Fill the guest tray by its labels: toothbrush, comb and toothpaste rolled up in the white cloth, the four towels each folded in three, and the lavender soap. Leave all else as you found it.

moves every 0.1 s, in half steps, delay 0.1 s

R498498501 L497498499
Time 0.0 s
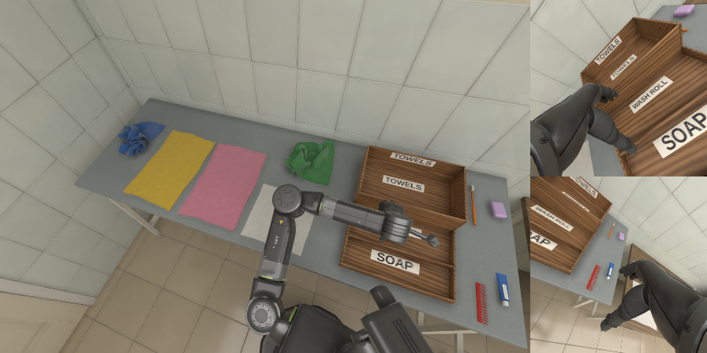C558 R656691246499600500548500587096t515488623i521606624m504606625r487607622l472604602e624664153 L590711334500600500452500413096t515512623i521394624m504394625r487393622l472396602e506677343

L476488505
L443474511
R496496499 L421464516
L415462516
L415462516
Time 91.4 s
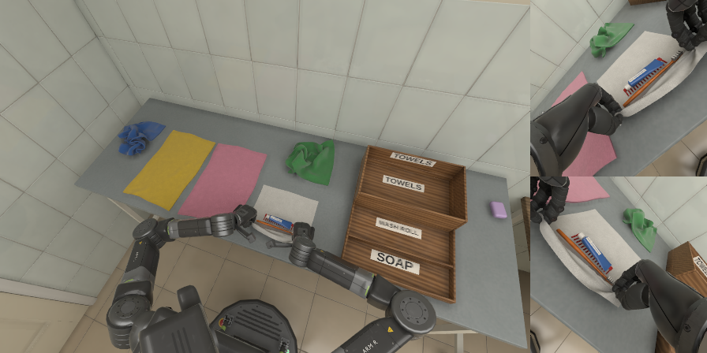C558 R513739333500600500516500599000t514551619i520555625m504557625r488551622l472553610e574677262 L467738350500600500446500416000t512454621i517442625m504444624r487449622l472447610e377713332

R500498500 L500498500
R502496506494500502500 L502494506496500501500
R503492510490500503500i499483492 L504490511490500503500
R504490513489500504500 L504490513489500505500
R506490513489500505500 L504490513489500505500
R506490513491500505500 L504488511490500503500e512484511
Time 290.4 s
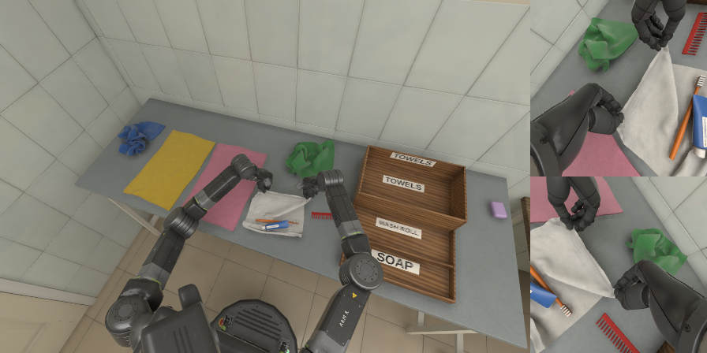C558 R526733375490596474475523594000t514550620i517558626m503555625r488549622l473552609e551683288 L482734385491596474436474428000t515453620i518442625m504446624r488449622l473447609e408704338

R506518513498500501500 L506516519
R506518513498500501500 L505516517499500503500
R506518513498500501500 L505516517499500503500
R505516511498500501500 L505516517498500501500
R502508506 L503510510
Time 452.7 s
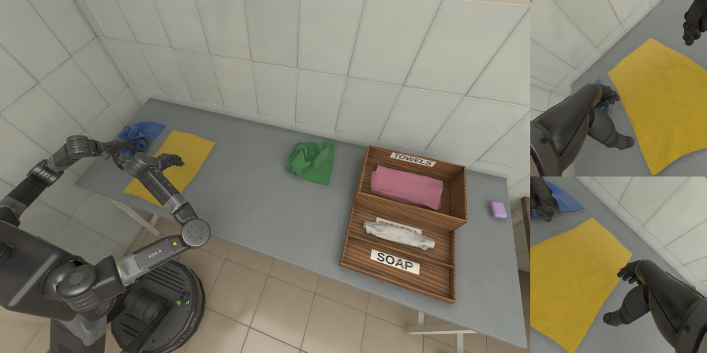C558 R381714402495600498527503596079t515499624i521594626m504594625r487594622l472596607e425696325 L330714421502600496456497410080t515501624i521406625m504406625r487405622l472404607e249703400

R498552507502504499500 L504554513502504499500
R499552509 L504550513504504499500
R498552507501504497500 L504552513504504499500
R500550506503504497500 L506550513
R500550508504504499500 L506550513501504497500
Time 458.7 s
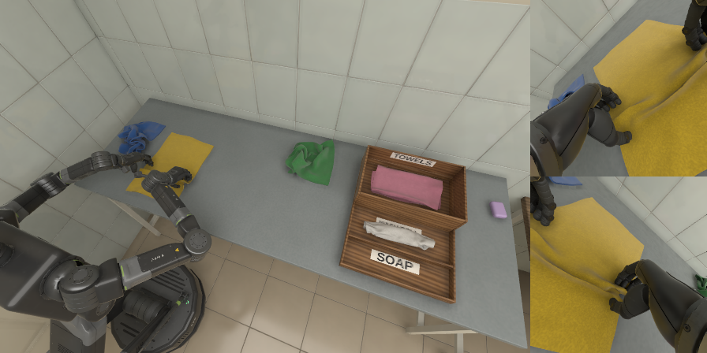C558 R381744407497600503533498595032t516526623i521573625m504575625r487572622l472574609e422711320 L334743428504600500451502413055t515488624i521419625m504418625r487420622l472419609e244717394

Rt499487501i500507501m500506500l500507500 Li500509499m500506499r500503500l500503500
Rt500489500i500504500m500505500l500505500 Lt500491498i500506499m500506499r500506500l500505500
Rt500491500m500504500 Lt500500501m500505500r500508500l500507500
Lt500504502r500507500l500506500
Rt500499500i500498500m500499500r500499500l500498500 Lt500505502i500501501
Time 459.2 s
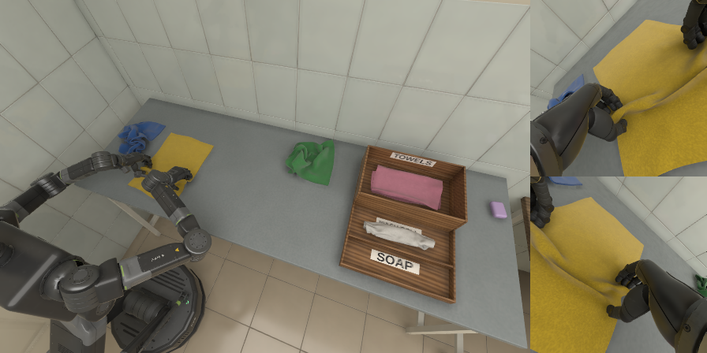C558 R381743407497600503533498595053t515512624i521580625m504581625r488580622l472583609e422711320 L334744428504600500451502413026t516469622i521429624m504426624r487429622l472427609e244718393

Rt500508500i500497500r500495500l500494500 Lt499507501i500499501m500500501r500499500l500499500
Rt501517498i500493499m500496499 L497500499t499511501i500495501m500497501r500494500l500494500
Rt502524496i499490498m500495499 Lt499513501i500493500m500495501r500491500l500491500
Rt501518497i499492499m500495500r500497499l500497500 Lt500512501i500493500m499495501r500492500
Rt500507499i500495500m500496500r500496499l500496500 Lt500510500i500494500m499495500l500496500
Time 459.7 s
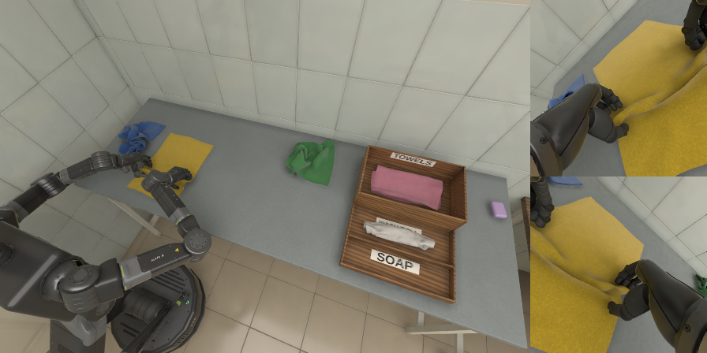C558 R381744407497600503532498595035t516525623i521574625m504577624r488576622l472577609e422711320 L334743428504600500451502413038t515478624i521426625m505425625r487425622l472423609e244717394

Rt499498501m500497500r500495500l500495500 Lt500508500m499496500
Rt499495502m500497501r500494500l500495500
Rt500495502l500496500
Rt500495501i500500501 Lm500499501
Rr500498500l501498500 Lt500496500i500501500r500505500l500504500
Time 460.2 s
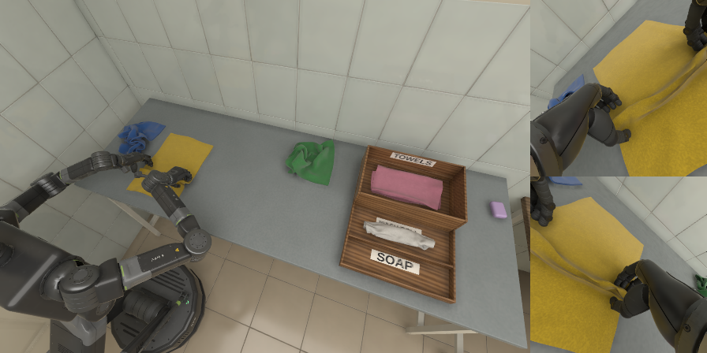C558 R381743407497600503533498595027t515529623i521569625m505573625r488568621l472570609e422711320 L334743428504600500451502413052t515487624i521420625m504420625r487421622l472419609e244717394

Rt500497501m499498500r500498500l501498500 Lt501489499i500505500m500502500
Lt501482498i500508499m500504499r500504500
Rt500498501l500499500 Lt501483498i500508499m500505499r500502500l500502500
Rr500498500l500499500 Lt500491499m500504500r500503500l500503500
Lt500498500i500503500m500504500r500505500l500505500
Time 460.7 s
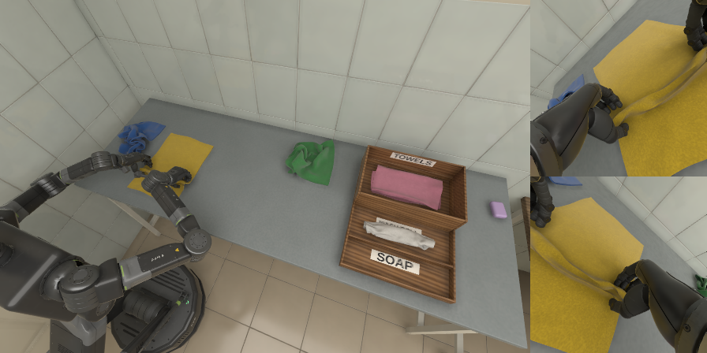C558 R381743407497600503532498595028t515527624i521569625m504572625r488566621l473568609e422711320 L334743428504600500451502413030t516471622i521428624m504424624r487426622l472424609e244718393

Rl500499500 Lt500502501r500505500l500505500
Rm500499500 Lt500503501r500504500l500504500
Lt500504501m500502501r500503500l500503500
Lm500501501
Lt500504501i500500501
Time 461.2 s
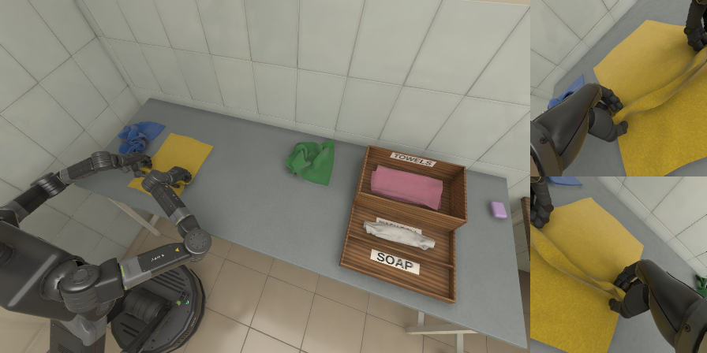C558 R381743407497600503532498595028t515527624i521569625m504572625r488565622l473567609e422711320 L334743428504600500451502413029t516472623i521430625m504428625r487433622l472430609e244718393

Rr500501500l500501500 L497498497502500499500t499505501i500499501m500499500r500498500l500499500
R499500496m500498500r500503500l500503500 L496498495t499506501i500498500r500495500l500496500
R497498497499500498500t500497501r500505500l500504500 Lt500506501i500497500m500499500r500493500l500494500
Lt500505500l500495500
R499500498m500498500l500502500 Lt500505500l500497500
Rt500498500
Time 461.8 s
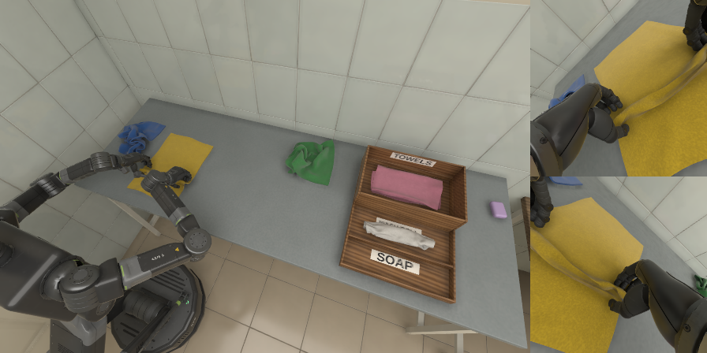C558 R381743407498600503532498595029t515525624i521569626m504570625r488570622l473571609e422711320 L333743427504600501451503413037t515478624i521427625m504426625r487426622l472425609e244718393

Rt499500500i500498500m500497500r500499500l500499500 Lt500498500i500501500r500505500l500504500
Rm500497500 L499498498t501490499i500504500m500502500r500506500l500505500
Lt501484497i500507499m500504499
Ri500499500m500498500r500499500 Lt501483496i500508498
Rt500502500i500498500m500497500r500498500l500498500 Lt501487497i500507498m500505499r500502500l500503500
